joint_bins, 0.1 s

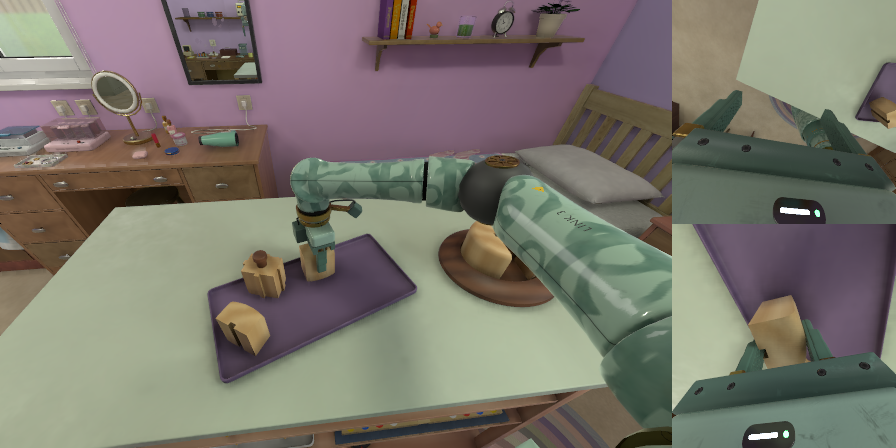R joints 91 24 -96 77 116 -97 -9, 555 -130 915, 0 0 -100, -100 -3 0, 49. L joints 116 64 -95 88 144 -128 71, 490 417 1113, 0 0 -100, 0 -100 0, 110. Torso joints 326. Base. Camera 150 -29 1372, 72 -26 -65, -34 -94 0

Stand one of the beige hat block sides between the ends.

130 129 128 129 130 126 129 90 128 128 128 128 128 128 128 255 128 128 128 128
